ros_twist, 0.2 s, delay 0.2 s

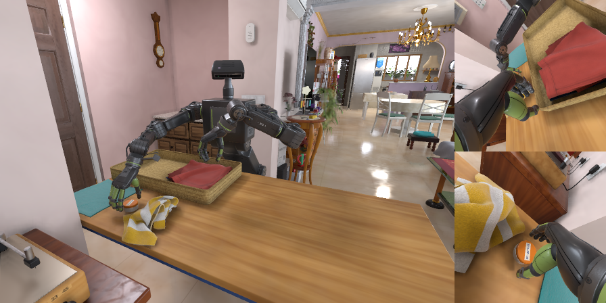R 708 -106 833, 0 0 -100, 100 7 0, 85, tips 15 -4 124, 21 97 126, 4 97 126, -13 97 121, -28 98 106. L 496 158 989, 8 2 -100, -18 98 1, 28, tips 15 -25 124, 21 -69 125, 4 -68 126, -13 -69 122, -27 -71 109. Base. Camera 1241 603 1295, -85 -43 -31, -45 89 -1

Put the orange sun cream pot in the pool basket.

right_twist: {linear: {x: -0.001, y: 0.000, z: -0.004}, angular: {x: 0.00, y: 0.00, z: 0.00}}
right_gripper: {position: 0.085}
right_thumb: {thumb_x: 0.000, thumb_y: 0.000, thumb_z: 0.000}
right_index: {index_x: 0.000, index_y: 0.000, index_z: 0.000}
right_middle: {middle_x: 0.000, middle_y: 0.000, middle_z: 0.000}
right_ring: {ring_x: 0.000, ring_y: 0.000, ring_z: 0.000}
right_little: {little_x: 0.000, little_y: 0.000, little_z: 0.000}
left_twist: {linear: {x: 0.000, y: 0.000, z: 0.000}, angular: {x: 0.00, y: 0.00, z: 0.00}}
left_gripper: {position: 0.028}
left_thumb: {thumb_x: 0.000, thumb_y: 0.000, thumb_z: 0.000}
left_index: {index_x: 0.000, index_y: 0.000, index_z: 0.000}
left_middle: {middle_x: 0.000, middle_y: 0.000, middle_z: 0.000}
left_ring: {ring_x: 0.000, ring_y: 0.000, ring_z: 0.000}
left_little: {little_x: 0.000, little_y: 0.000, little_z: 0.000}
cmd_vel: {linear: {x: 0.000, y: 0.000}, angular: {z: 0.00}}
